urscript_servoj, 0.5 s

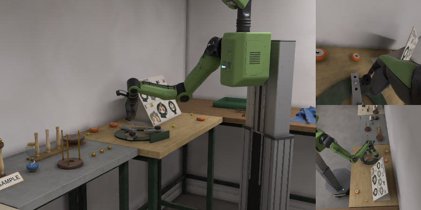R joints 15 39 89 -107 90, 442 -509 77, 0 0 -100, -19 -98 0, 17, tips 15 25 124, 15 68 125, 7 45 63, -10 43 56. Torso joints 812. Base. Camera 1032 1471 537, -35 -92 -18, -93 36 1
servoj([0.2599, 0.6728, 1.5533, -1.8759, 1.5639])
rq_move(211)
set_thumb([0.015, 0.025, 0.124])
set_index([0.015, 0.068, 0.125])
set_middle([0.007, 0.045, 0.063])
set_ring([-0.010, 0.043, 0.056])
set_torso([0.812])
set_base([0.000, 0.000, 0.0000])

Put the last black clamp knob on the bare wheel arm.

servoj([0.2452, 0.6601, 1.4972, -1.7036, 1.4296])
rq_move(252)
set_thumb([0.016, 0.039, 0.121])
set_index([0.017, 0.054, 0.122])
set_middle([0.007, 0.044, 0.063])
